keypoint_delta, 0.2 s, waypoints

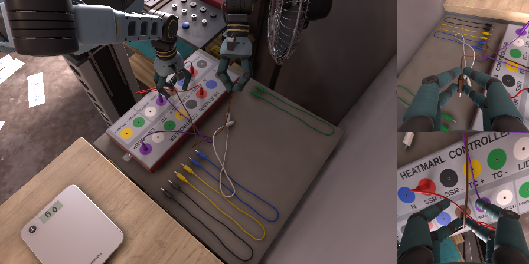R -106 669 542, 3 100 -8, -87 -2 -50, 43, tips 19 -30 131, 19 30 131, -19 9 126, -19 -8 125. L 76 604 488, -7 73 -68, -96 15 25, 0, tips 19 8 131, 19 -9 131, -19 -17 134, -19 6 130. Base. Camera 751, -3 87 49, 100 4 0

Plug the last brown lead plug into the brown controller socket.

R501515500503500502495500497t500500500i500500500m500483491r500516491 L501500500505498499496500501t500500500i500500500m500512496r500489495 B501500500
